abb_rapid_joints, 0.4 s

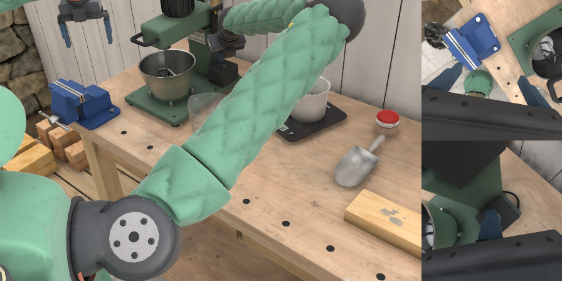R joints -51 133 33 90 111 -31 14, 949 -430 118, 54 18 -82, 27 -96 -3, 0. L joints 106 18 -91 81 -76 97 -117, 844 -49 267, 0 0 -100, 0 -100 0, 110. Torso joints 597. Camera -456 -378 873, 79 0 -61, -5 -100 -7
T_ROB_R: MoveAbsJ [-50.7,133.1,32.7,90.5,110.8,-31.1,14.1], vmax, fine, tool0;
T_ROB_R: g_MoveTo 0.0;
T_ROB_L: MoveAbsJ [106.4,18.5,-90.6,80.7,-75.8,96.8,-117.0], vmax, fine, tool0;
T_ROB_L: g_MoveTo 110.0;
Set_torso [596.6];

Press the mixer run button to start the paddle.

T_ROB_R: MoveAbsJ [-51.7,133.2,32.2,90.6,109.9,-29.5,14.8], vmax, fine, tool0;
